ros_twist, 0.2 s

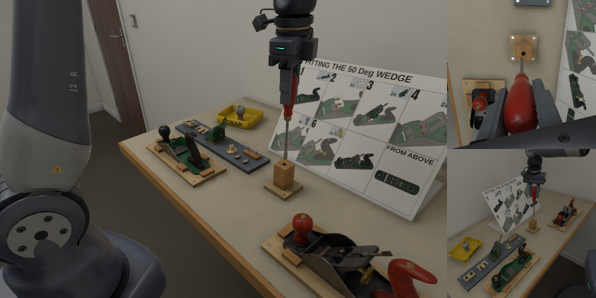R 466 -255 256, 1 1 -100, 99 -17 1, 28. Base. Camera -90 -360 464, 77 37 -51, 40 -92 -7

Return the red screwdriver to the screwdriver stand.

twist: {linear: {x: 0.028, y: 0.011, z: -0.044}, angular: {x: 0.00, y: 0.02, z: 0.27}}
gripper: {position: 0.001}
cmd_vel: {linear: {x: 0.000, y: 0.000}, angular: {z: 0.00}}
